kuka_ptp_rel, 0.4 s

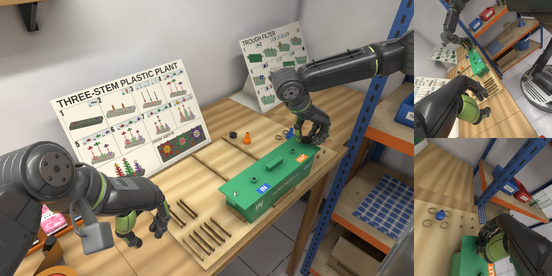R joints 98 54 -114 103 81 -109 165, 411 -372 113, 0 -1 -100, -45 -89 1, 20, tips 15 29 124, 21 63 126, 4 64 125, -12 58 122, -27 59 109. L joints 85 64 -80 114 115 -68 -44, 388 183 201, -1 0 -100, -1 100 0, 20, tips 15 -30 124, 24 -64 126, 6 -65 126, -10 -40 66, -21 -39 60. Torso joints 457. Base. Camera 110 300 614, 59 -54 -60, -67 -74 0

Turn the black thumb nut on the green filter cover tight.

R: PTP_REL {A1 4.67, A2 11.18, A3 -5.59, A4 19.27, A5 -25.47, A6 12.67, A7 -35.01}
R: GRIP(35.0)
R: SET_thumb({thumb_x -0.1, thumb_y -11.8, thumb_z 1.1})
R: SET_index({index_x 0.3, index_y 12.6, index_z 0.3})
R: SET_middle({middle_x -0.1, middle_y 9.8, middle_z 1.1})
R: SET_ring({ring_x 0.0, ring_y 13.4, ring_z -0.1})
R: SET_little({little_x -1.1, little_y 14.3, little_z 0.0})
L: PTP_REL {A1 0.88, A2 0.11, A3 -1.59, A4 0.03, A5 0.20, A6 0.79, A7 -0.43}
L: GRIP(19.5)
SET_torso({t1 2.7})
